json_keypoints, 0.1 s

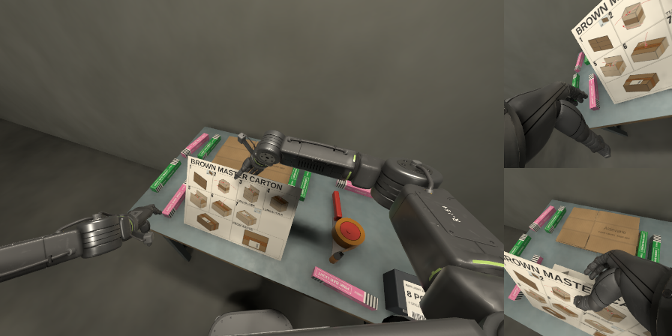R 547 12 249, -16 67 -73, 79 -36 -50, 40, tips 12 13 104, 18 66 105, 3 66 105, -10 66 102, -23 68 92. L 398 285 193, 0 0 -100, -100 0 0, 81, tips 13 10 103, 18 -89 104, 3 -90 105, -11 -90 102, -24 -88 86. Base. Head -4 48. Camera 132 -4 750, 66 -4 -75, -6 -100 0
{"right": {"points": [565.6, -68.3, 336.5, 523.2, 22.8, 264.4, 570.5, 1.1, 234.3], "thumb": [12.3, 13.0, 104.2], "index": [17.6, 65.8, 105.4], "middle": [3.4, 65.8, 105.4], "ring": [-10.4, 66.2, 102.3], "little": [-23.0, 67.8, 91.7]}, "left": {"points": [398.2, 284.8, 313.0, 347.6, 284.6, 193.2, 448.2, 284.6, 192.9], "thumb": [12.7, 10.4, 103.3], "index": [17.7, -89.1, 104.2], "middle": [3.4, -89.6, 105.2], "ring": [-10.5, -90.1, 102.1], "little": [-23.6, -87.9, 85.7]}, "base": [0.0, 0.0, 0.000], "head": [-0.064, 0.846]}

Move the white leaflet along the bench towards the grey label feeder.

{"right": {"points": [558.9, -64.9, 323.8, 516.5, 26.3, 251.7, 563.8, 4.6, 221.6], "thumb": [12.9, 12.5, 104.5], "index": [17.6, 66.0, 105.5], "middle": [3.4, 66.1, 104.8], "ring": [-10.5, 66.0, 102.3], "little": [-22.9, 67.6, 91.7]}, "left": {"points": [398.1, 284.7, 313.0, 347.6, 284.6, 193.1, 448.2, 284.7, 192.9]}}
